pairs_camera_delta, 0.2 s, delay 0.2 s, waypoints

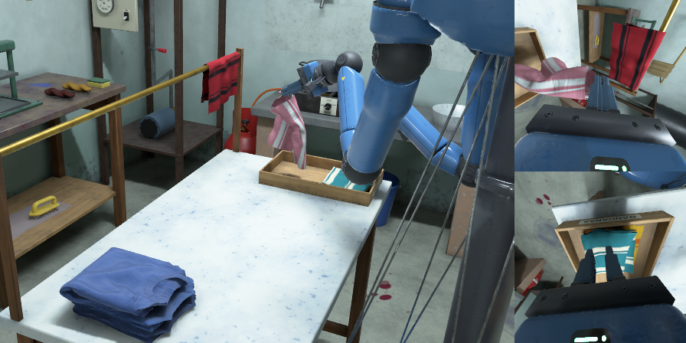R 353 -28 1803, -14 84 53, -34 46 -82, 22. L 90 -244 1732, -75 25 62, -38 -92 -9, 2. Base. Camera 759, 5 -92 -39

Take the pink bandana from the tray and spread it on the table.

R: position x=+0 y=+1 z=+0 | L: position x=-13 y=-44 z=-34 rotation rx=+6.3 ry=+1.0 rz=+10.1 grip=-2 | base forward=+0 left=+0 turn_left=+0.0
